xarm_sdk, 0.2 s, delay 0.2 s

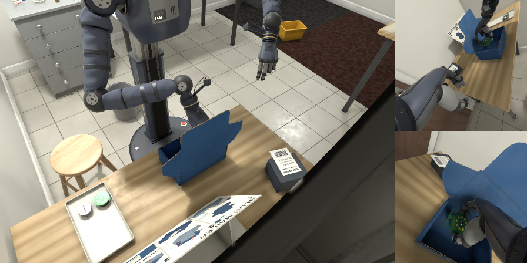R 501 -84 897, 0 1 -100, 100 6 0, 51, tips 15 13 124, 24 79 125, 7 80 126, -10 42 56, -22 42 51. L 433 271 994, 13 -12 -98, -70 70 -18, 32, tips 15 -24 124, 24 -70 125, 6 -70 125, -10 -40 66, -21 -39 59. Base. Camera 991 -485 1665, -52 39 -76, 59 81 1
right.set_servo_cartesian([501.3, -84.4, 897.4, 179.8, -0.4, 93.4])
right.set_gripper_position(456)
right.move_thumb(14.5, 13.2, 124.2)
right.move_index(24.1, 79.1, 125.4)
right.move_middle(6.6, 80.2, 125.5)
right.move_ring(-10.0, 42.5, 56.0)
right.move_little(-21.8, 41.8, 51.2)
left.set_servo_cartesian([433.3, 271.1, 994.0, -169.9, 0.1, -135.1])
left.set_gripper_position(280)
left.move_thumb(15.2, -23.7, 124.4)
left.move_index(23.9, -70.2, 125.1)
left.move_middle(5.9, -70.5, 124.9)
left.move_ring(-9.8, -40.3, 65.6)
left.move_little(-21.5, -38.8, 59.3)
base.move(0.0, 0.0, 0.0)

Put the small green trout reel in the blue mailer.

right.set_servo_cartesian([502.3, -85.3, 860.8, 179.8, -0.4, 93.3])
right.set_gripper_position(325)
right.move_thumb(15.3, 34.1, 120.5)
right.move_index(23.4, 69.2, 124.2)
right.move_middle(6.3, 68.0, 123.0)
right.move_ring(-10.5, 42.0, 56.4)
right.move_little(-21.1, 40.9, 52.0)
left.set_servo_cartesian([433.2, 271.1, 994.0, -169.9, 0.1, -135.1])
left.set_gripper_position(282)
left.move_thumb(15.3, -23.5, 124.9)
left.move_index(23.8, -70.6, 124.9)
left.move_middle(5.9, -70.6, 124.9)
left.move_ring(-9.8, -40.4, 65.4)
left.move_little(-21.3, -38.5, 59.9)
base.move(-0.2, 0.0, 0.0)
